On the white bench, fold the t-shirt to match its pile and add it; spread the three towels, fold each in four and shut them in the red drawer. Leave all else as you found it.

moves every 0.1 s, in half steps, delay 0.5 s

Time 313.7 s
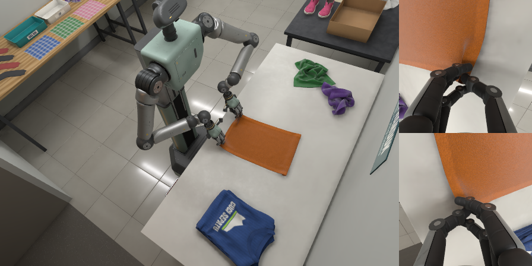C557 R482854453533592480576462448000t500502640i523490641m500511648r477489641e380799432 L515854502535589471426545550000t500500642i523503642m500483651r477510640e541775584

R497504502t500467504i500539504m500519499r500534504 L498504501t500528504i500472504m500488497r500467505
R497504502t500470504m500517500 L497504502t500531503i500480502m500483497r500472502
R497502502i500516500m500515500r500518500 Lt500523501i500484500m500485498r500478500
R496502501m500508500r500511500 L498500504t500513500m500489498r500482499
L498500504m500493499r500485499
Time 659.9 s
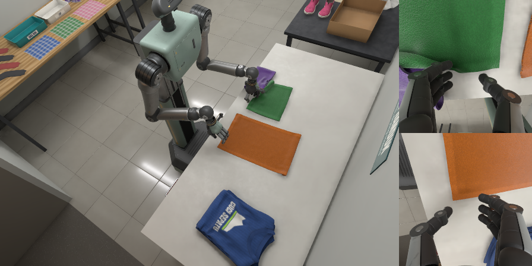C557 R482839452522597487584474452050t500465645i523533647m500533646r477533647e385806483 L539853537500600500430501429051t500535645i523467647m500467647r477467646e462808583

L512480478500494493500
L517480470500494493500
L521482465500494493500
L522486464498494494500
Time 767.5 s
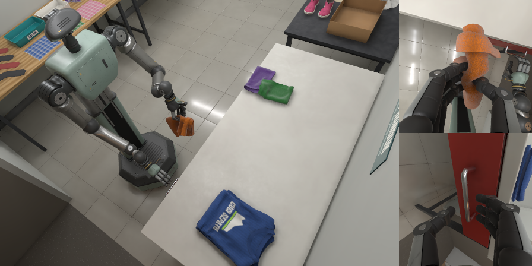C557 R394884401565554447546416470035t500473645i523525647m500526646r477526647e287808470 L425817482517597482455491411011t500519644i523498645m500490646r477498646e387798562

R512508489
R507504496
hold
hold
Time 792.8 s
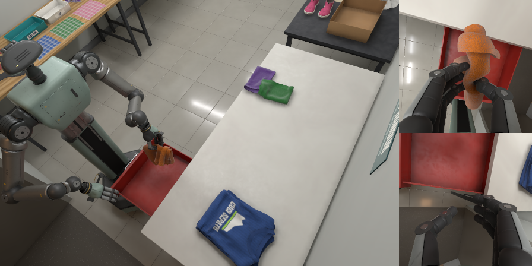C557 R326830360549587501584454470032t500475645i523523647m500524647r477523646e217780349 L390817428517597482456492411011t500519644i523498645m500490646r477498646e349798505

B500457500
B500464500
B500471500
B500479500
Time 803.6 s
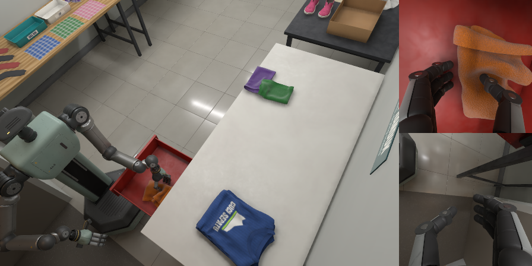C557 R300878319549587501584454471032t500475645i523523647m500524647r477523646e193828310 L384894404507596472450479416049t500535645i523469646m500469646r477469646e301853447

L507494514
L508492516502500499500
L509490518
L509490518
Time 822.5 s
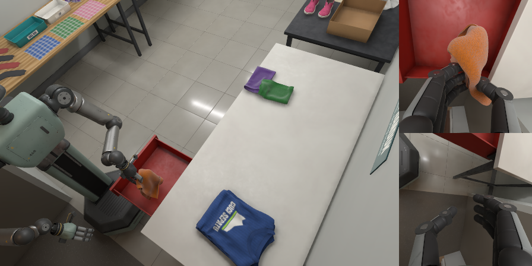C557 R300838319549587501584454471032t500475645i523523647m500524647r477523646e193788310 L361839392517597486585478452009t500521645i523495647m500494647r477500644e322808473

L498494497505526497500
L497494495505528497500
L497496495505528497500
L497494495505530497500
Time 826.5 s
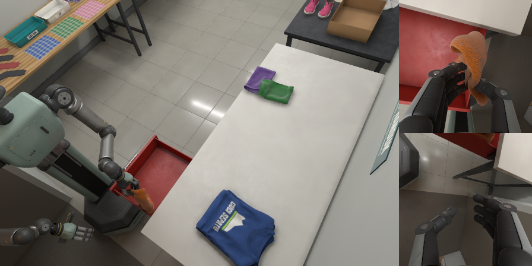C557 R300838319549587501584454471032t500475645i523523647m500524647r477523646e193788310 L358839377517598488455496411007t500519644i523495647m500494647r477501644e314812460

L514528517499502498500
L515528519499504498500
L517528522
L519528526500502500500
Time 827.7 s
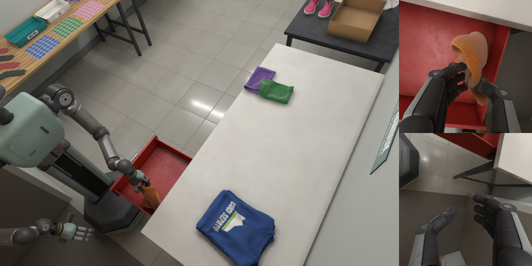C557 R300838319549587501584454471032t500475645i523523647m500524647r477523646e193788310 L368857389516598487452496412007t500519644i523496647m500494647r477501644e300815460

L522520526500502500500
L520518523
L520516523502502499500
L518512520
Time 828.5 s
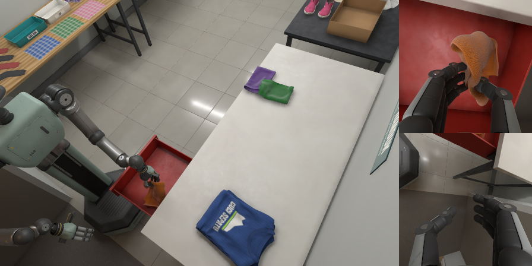C557 R300838319549587501584454471032t500475645i523523647m500524647r477523646e193788310 L378866400515598487451496413007t500519644i523496647m500494647r477501644e295816456

hold
hold
L501500502
L502502503
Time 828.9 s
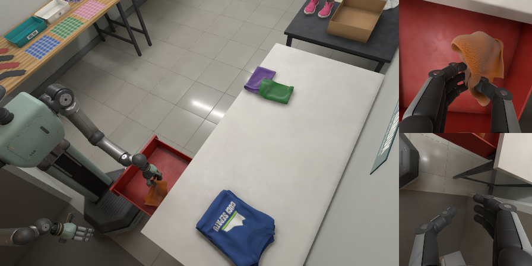C557 R300838319549587501584454471032t500475645i523523647m500524647r477523646e193788310 L380868402515598487450496413007t500519644i523496647m500494647r477501644e295815455

L504506507
L507510510500502500500
L510514512
L514520515498502501500
L518524517498504501500
L520526520
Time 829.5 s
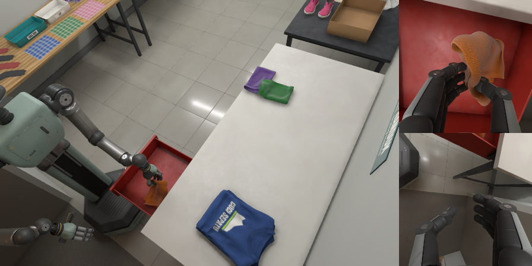C557 R300838319549587501584454471032t500475645i523523647m500524647r477523646e193788310 L381869402515598487450496413007t500519644i523496647m500494647r477501644e295815454

L521526522
L521528522500504500500
L523530523
L524532525498504501500
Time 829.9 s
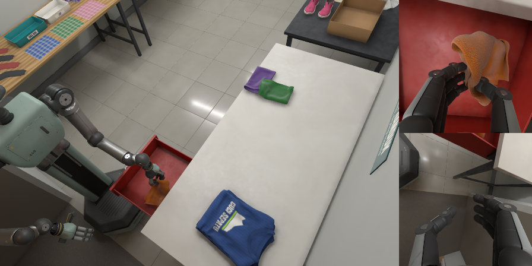C557 R300838319549587501584454471032t500475645i523523647m500524647r477523646e193788310 L384874405514598487449496414007t500519644i523496647m500494647r477501644e295815451

L524530525498504501500
L521526522497504499500
L520526523497504499500
L519524521497504502500
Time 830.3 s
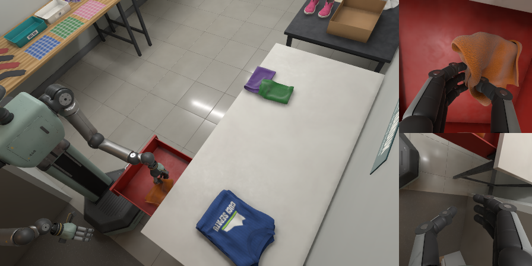C557 R300838319549587501584454471032t500475645i523523647m500524647r477523646e193788310 L388880409513598486448495415007t500519644i523496647m500494647r477501644e297814448

L516522521498506501500
L516518518498504501500
L513516516498502501500
L509512511
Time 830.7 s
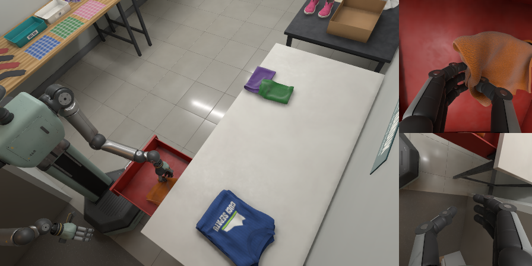C557 R300838319549587501584454471032t500475645i523523647m500524647r477523646e193788310 L394887414512598484445493417007t500519644i523496647m500495647r477501644e300813446

hold
L499500503500502500500
hold
hold
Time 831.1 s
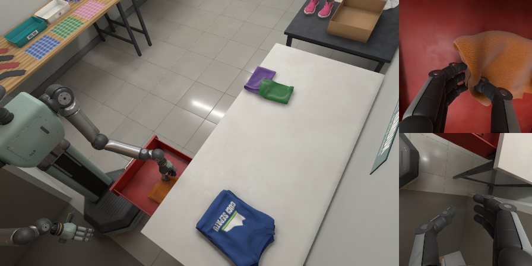C557 R300838319549587501584454471032t500475645i523523647m500524647r477523646e193788310 L397892418510598482443491418007t500519644i523496647m500495647r477501644e304812445

L499500503t500478490i500511494m500514493r500505497
L501502504t500489495i500499498m500502497r500493500
Lt500505500i500486500m500483500r500477503
L502500503t500515501i500472501m500476500r500473503
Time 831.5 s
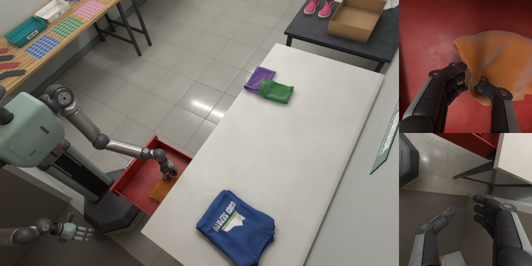C557 R300838319549587501584454471032t500475645i523523647m500524647r477523646e193788310 L397892418510598482443491418007t500519644i523496647m500495647r477501644e305812445

L503500505t500518501i500474500m500479500r500477502
L503500508t500517500i500479499m500482499r500482500
L503500508t500508500i500492499m500491499
L504500509t500502500i500498500m500496500
L505498511i500502500
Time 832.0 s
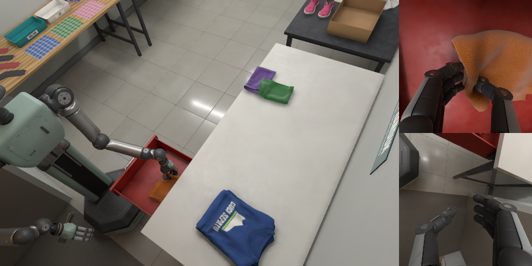C557 R300838319549587501584454471032t500475645i523523647m500524647r477523646e193788310 L397892418510598482443491418022t500522644i523484647m500482647r477485646e306811445

L506496513i500500501r500501500
L508496516t500499500i500501500r500499500
L509494518499500498500r500500501
L508492519r500499500
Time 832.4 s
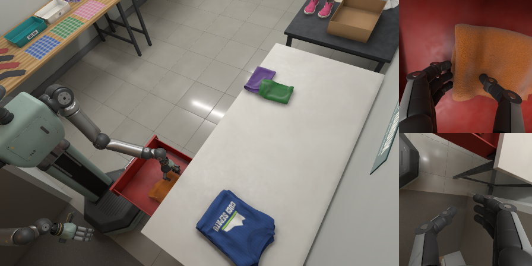C557 R300838319549587501584454471032t500475645i523523647m500524647r477523646e193788310 L398893420510598482443491419052t500536645i523466646m500466646r477467647e306811445

L508490519
L508486519502498499500
L506478520
L502472518502500499500
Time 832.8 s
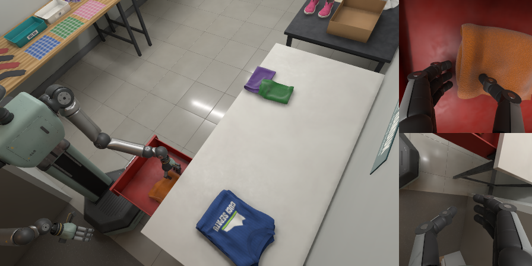C557 R300838319549587501584454471032t500475645i523523647m500524647r477523646e193788310 L400892423511598482443491419051t500535645i523466647m500466647r477467647e307811446

L500468514
L495468510502500499500
L492468505503500498500
L489468502503498498500
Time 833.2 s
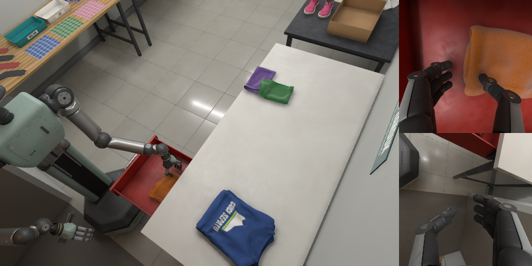C557 R300838319549587501584454471032t500475645i523523647m500524647r477523646e193788310 L402889427511598483443492418051t500535645i523467647m500466647r477467647e307812447

L486466500
L484466498502498499500
L483468497
L489480498502500499500
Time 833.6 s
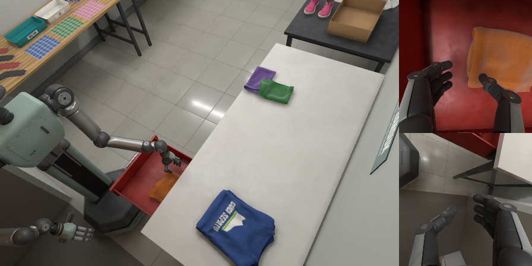C557 R300838319549587501584454471032t500475645i523523647m500524647r477523646e193788310 L401882429513598484443494418051t500535645i523467647m500466647r477466647e305813449

hold
hold
hold
L493502490
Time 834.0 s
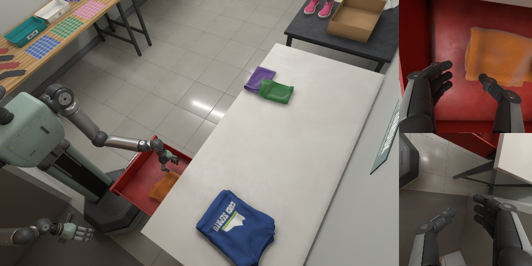C557 R300838319549587501584454471032t500475645i523523647m500524647r477523646e193788310 L398874428514598486444496417051t500535645i523467647m500466647r477466647e301814451

L484504479
L480508473501498502500
L479510468
L477514465
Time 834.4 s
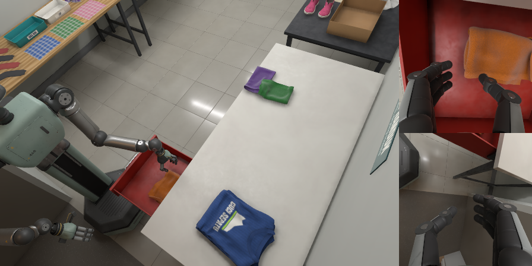C557 R300838319549587501584454471032t500475645i523523647m500524647r477523646e193788310 L398874428514598487444497417051t500535645i523467647m500466647r477466647e301814452

L474520464502500499500
L475522466503498501500
L478524467
L481528472501498502500
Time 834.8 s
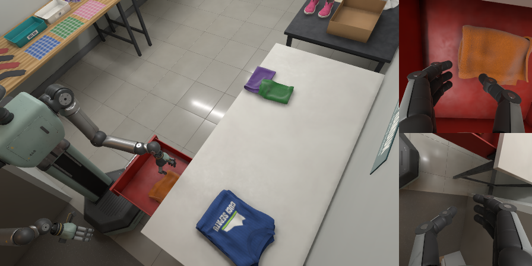C557 R300838319549587501584454471032t500475645i523523647m500524647r477523646e193788310 L394876422514598487445497417051t500535645i523467647m500466647r477466647e299814452

L482532473
L483534478501498502500
L486532483
L490530488
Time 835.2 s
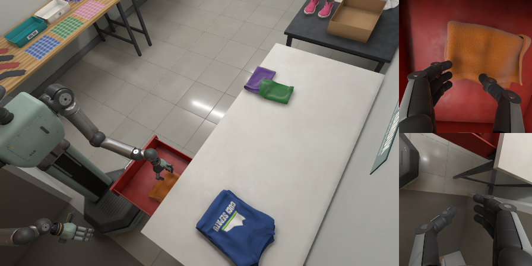C557 R300838319549587501584454471032t500475645i523523647m500524647r477523646e193788310 L389881414514598489446498416051t500535645i523467647m500466647r477466647e297814451

L493524490498498501500
L497512495
L497504499500500500500
L499500503
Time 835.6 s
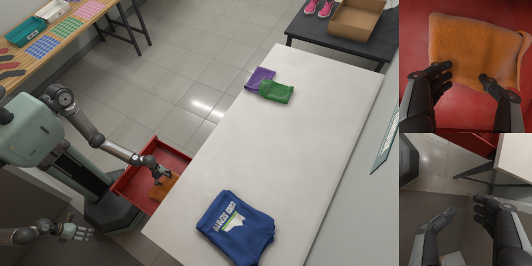C557 R300838319549587501584454471032t500475645i523523647m500524647r477523646e193788310 L386889409512599490447498415051t500535645i523467647m500466647r477466647e297814449

hold
hold
hold
hold
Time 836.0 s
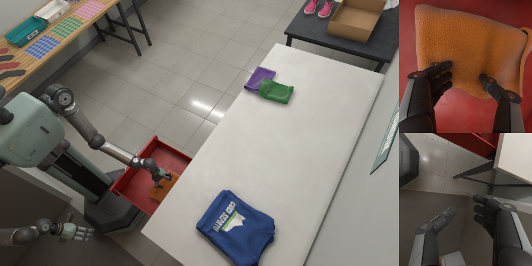C557 R300838319549587501584454471032t500475645i523523647m500524647r477523646e193788310 L385892407512599490447498415051t500535645i523467647m500466647r477466647e297814447

L498500501
hold
hold
L499500503
hold
L501500502
hold
hold
L498500501
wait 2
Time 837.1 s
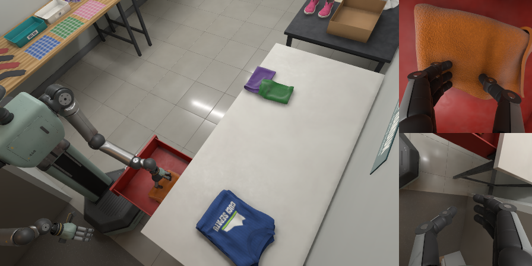C557 R300838319549587501584454471032t500475645i523523647m500524647r477523646e193788310 L385892407512599490447498415051t500535645i523467647m500466647r477466647e298814447

L499500503
Lt500499500
L499502503501500502500
L499504503504500502500
L500504500507500503500
L500504500508500505500
L501504502507500503500m500501500
L501504504504500502500
L498504504504500502500
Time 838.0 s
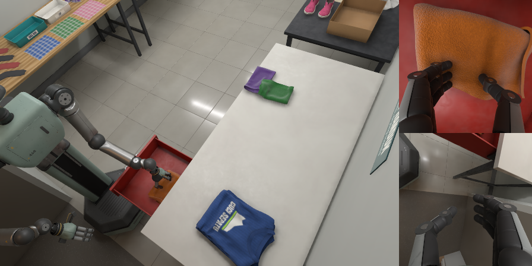C557 R300838319549587501584454471032t500475645i523523647m500524647r477523646e193788310 L385893407511599492447499415051t500535645i523467647m500466647r477466647e299813447

hold
hold
L496502498
L493502490
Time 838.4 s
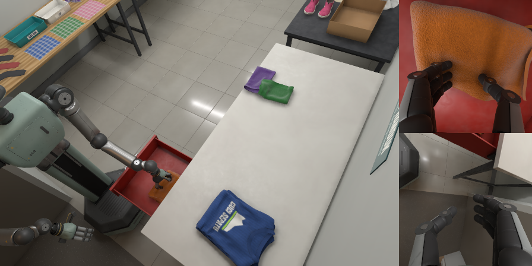C557 R300838319549587501584454471032t500475645i523523647m500524647r477523646e193788310 L385894407509599496447501415050t500535645i523467646m500467647r477467647e302813447

L490502485
L488502482t500501501m500500499
L486502478t500502501
L485502474
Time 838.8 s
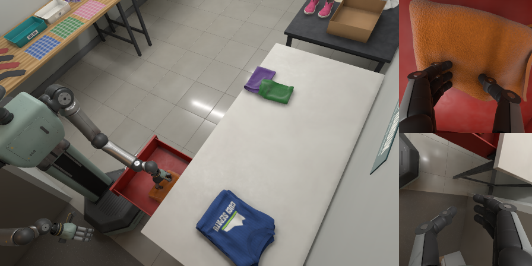C557 R300838319549587501584454471032t500475645i523523647m500524647r477523646e193788310 L385894407508600497447502415049t500534645i523467646m500467647r477467647e303813447

L484502472
L484502475t500503500
L485502477
L485502477m500500501
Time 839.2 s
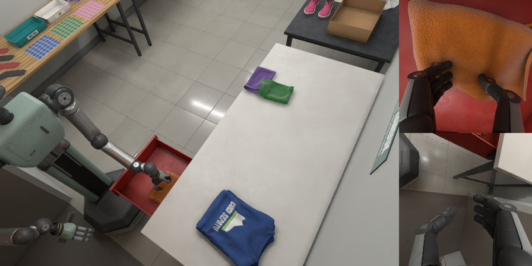C557 R300838319549587501584454471032t500475645i523523647m500524647r477523646e193788310 L383894403508600497447502415049t500533645i523467646m500467646r477467647e302812446

L486502478
L487502480
L488502482t500502501i500501501
L488502486m500501500
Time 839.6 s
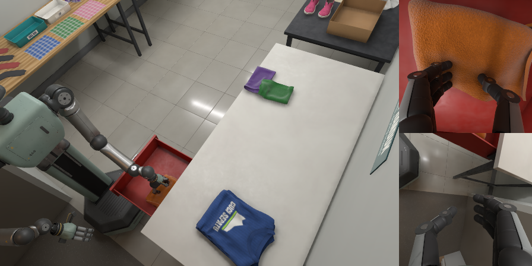C557 R300838319549587501584454471032t500475645i523523647m500524647r477523646e193788310 L380894398508600497447502415049t500534645i523467646m500467646r477467647e302812443

L493502493
Li500501500
Lt500502500
hold
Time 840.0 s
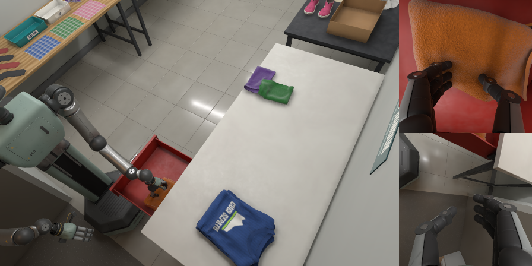C557 R300838319549587501584454471032t500475645i523523647m500524647r477523646e193788310 L378894393508600497447502415050t500535645i523467646m500467647r477466647e302811441

hold
Li500500499
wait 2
R503498505t500499500i500502500m500501500r500502500 L498496501t500504500i500499499m500499500r500499500
R506498506501498502500t500495500i500505500m500505500r500505500e513492487 L498490501497502499500t500508500i500495500m500495500r500495500
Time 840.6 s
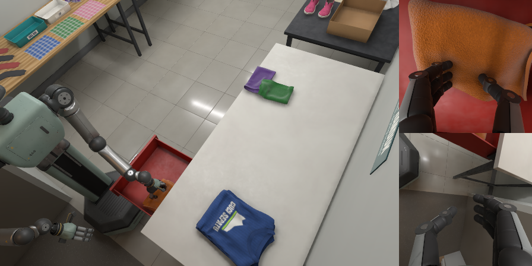C557 R300838319549587501584454471032t500475645i523523647m500524647r477523646e193788310 L377894392508600497447502415050t500535645i523467646m500467647r477466647e301811441

R507498507499496503500t500492500i500509500m500508500r500508500e516486480 L497484502t500511500i500493500m500492500r500494500
R507496507499496503500t500489500i500511500m500511500r500511500e517488482 L495482503499502498500t500510500m500494500
R509496511t500489500i500510500m500510500r500510500e521492484 L495478503t500508500
R510496512501496502500t500492500i500507500e523492485 L495476503499502498500t500501500
R513496513501496502500r500504500e526494485 L494472502498502497500t500497500
R515494512499496503500e530496487 L492470503498504497500t500496500
R516496513501494504500e536496489 L491468504499506498500
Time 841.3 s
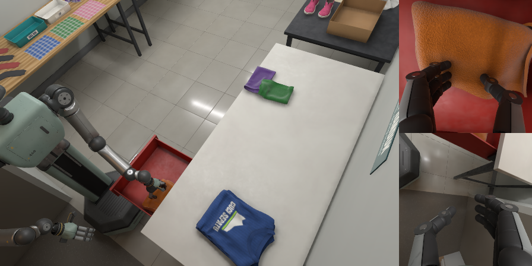C557 R301838320548588502585455472041t500470645i523529647m500529647r477529647e196787307 L377891392509600496447501416062t500541645i523462646m500462647r477462647e300812442

R518496517501492504500e542496487 L492466505499506498500t500498500
R523494521499490506500e548494483 L486462504501508497500
R524494522500490507500e557490482 L483456504502510496500
R529492526498490508500e564486482 L479450504502512496500
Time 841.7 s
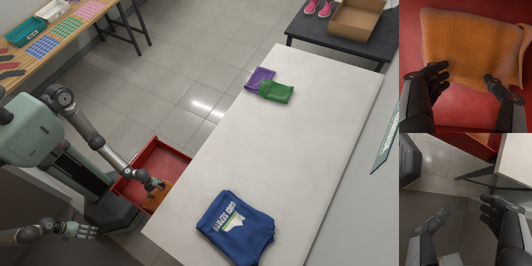C557 R304838322546589504586457474058t500461645i523537647m500537647r477537646e201785304 L375885392511599495445502417065t500544645i523460646m500461647r477461647e298813446

R531492530498488508500e568486484 L474450505502512496500
R533492529498488508500e568486487 L472450504502512496500
R534492530500488507500e570484490 L469448504504514495500
R532492527497488507500e567480489 L466450503504514495500
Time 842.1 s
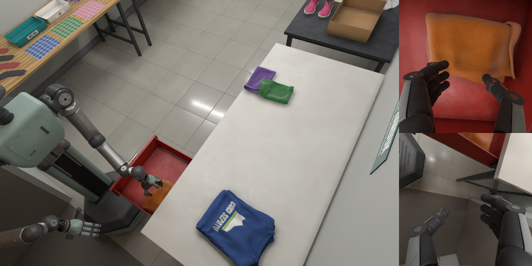C557 R309837325541591507590460480059t500461645i523537647m500537647r477537646e211783300 L373877392513599495440504420064t500542645i523460646m500461647r477461647e298815452

R531494525498486508500e564478492 L463452502502512496500
R529496519500486507500e557478496 L461456502502514496500
R524496511499488506500e547480498 L461462502502516496500
R522498507498488504500e539484498 L461466502503516498500
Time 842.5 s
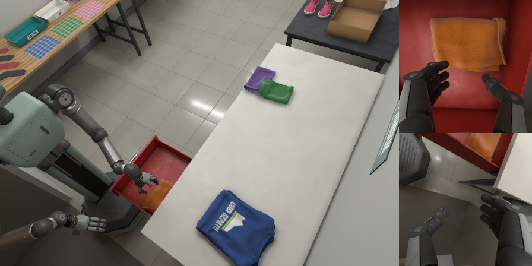C557 R315836330536593509593465488059t500461645i523537647m500537647r477537646e225780298 L368867393516599495434507426064t500542645i523460646m500460647r477461647e301815462

R520500506497488502500e533486500 L458466501503518498500
R522502505497488502500e529486500 L457468500502518496500
R521500503498488501500e529484500 L454470499502518496500
R520502501498488501500e526486500 L454474499503516498500
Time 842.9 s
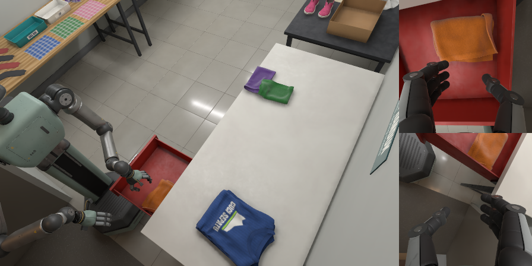C557 R322835335530595511595470497059t500461645i523537647m500537647r477537646e237776296 L360857393520598496427512433064t500542645i523460646m500460647r477461647e307814472

R518504502498488501500e526486500 L454476499503516498500
R517504501498490501500e524486501 L453476497502516496500
R518504498498490501500e523486502 L451480498502516496500
R516504499498490501500e523486502 L451482498503514498500
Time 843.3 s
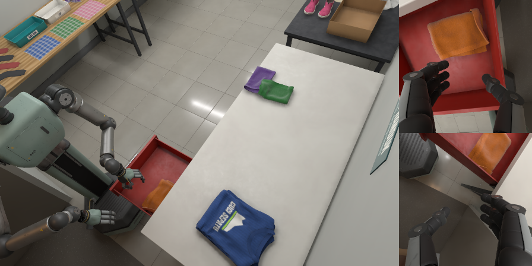C557 R327836335527596512596472508059t500461645i523537647m500537647r477537646e244772296 L350850392522597495418516445064t500542645i523460646m500460647r477461647e312812477

R515504497497490502500e522484500 L453484497502514499500
R514506496498492501500e520486501 L457486497502512499500
R514506496497492499500e517486501 L458486499502512499500
R511506498497492499500e517486501 L460488497501512497500
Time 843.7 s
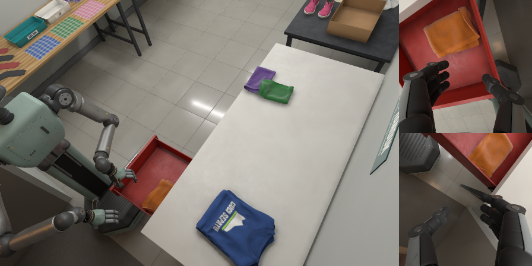C557 R331837335524596513595474516059t500461645i523537647m500537647r477537646e249769296 L340845392525597495413520456064t500542645i523460646m500460647r477461647e317809480

R511504498498494501500e517486501 L463492498501510497500
R508504497498494501500e514486500 L466492499502510499500
R507504496498494501500e512486500 L470494498502508499500
L480496499
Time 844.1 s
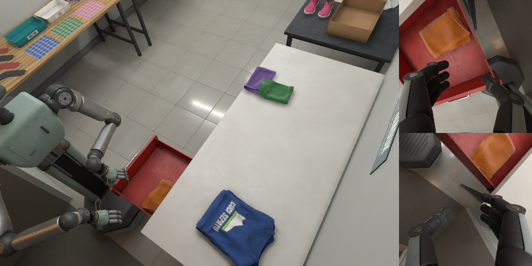C557 R334839334523596514594475522059t500461645i523537647m500537647r477537646e253766296 L332842391526596494409522464064t500542645i523460646m500460647r477461647e320808480

R500498500
hold
hold
hold
